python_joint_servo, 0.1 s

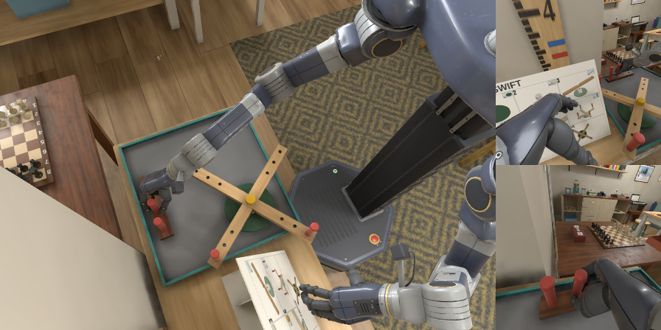R joints 19 49 -52 58 16 -50 72, 728 -130 60, 26 42 -87, 85 -53 0, 10, tips 15 34 124, 24 58 125, 6 60 125, -10 40 60, -20 39 54. L joints 73 30 -49 125 57 -98 22, 419 221 209, 0 -47 -88, -100 0 0, 96, tips 15 12 123, 21 -106 124, 4 -106 125, -13 -107 122, -28 -104 102. Torso joints 593. Base. Camera 634 192 985, -19 -34 -92, -91 40 4
right.servo_j([0.331, 0.856, -0.900, 1.014, 0.277, -0.866, 1.256])
right.gripper.move(0.010)
right.move_thumb(0.015, 0.034, 0.124)
right.move_index(0.024, 0.058, 0.125)
right.move_middle(0.006, 0.060, 0.125)
right.move_ring(-0.010, 0.040, 0.060)
right.move_little(-0.020, 0.039, 0.054)
left.servo_j([1.268, 0.522, -0.849, 2.190, 1.000, -1.711, 0.381])
left.gripper.move(0.096)
left.move_thumb(0.015, 0.012, 0.123)
left.move_index(0.021, -0.106, 0.124)
left.move_middle(0.004, -0.106, 0.125)
left.move_ring(-0.013, -0.107, 0.122)
left.move_little(-0.028, -0.104, 0.102)
torso.move(0.593)
base.move(0.000, 0.000, 0.000)

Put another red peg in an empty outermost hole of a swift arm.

right.servo_j([0.343, 0.872, -0.889, 1.064, 0.291, -0.924, 1.243])
right.gripper.move(0.000)
right.move_thumb(0.016, 0.049, 0.119)
right.move_index(0.023, 0.051, 0.123)
right.move_middle(0.005, 0.052, 0.121)
right.move_ring(-0.010, 0.040, 0.058)
right.move_little(-0.021, 0.039, 0.053)
